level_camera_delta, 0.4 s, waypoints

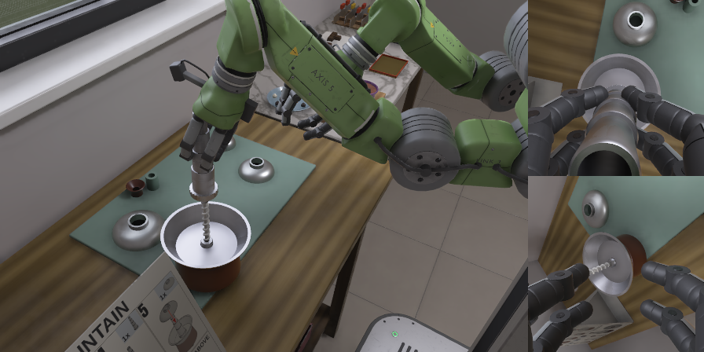R 81 467 716, -61 78 -15, 75 63 20, 42, tips 18 -29 146, 18 29 146, -18 29 147, -18 -29 146. L -79 461 598, -31 95 7, 33 4 94, 10, tips 19 11 146, 18 -14 146, -18 -14 147, -18 14 146. Base. Camera 765, 3 64 76, 100 -5 0

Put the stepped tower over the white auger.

Rt500500500i500500501m500500500r500500500 L501577499500500500490t499489496i502518493m502523489r502479489 B500500500
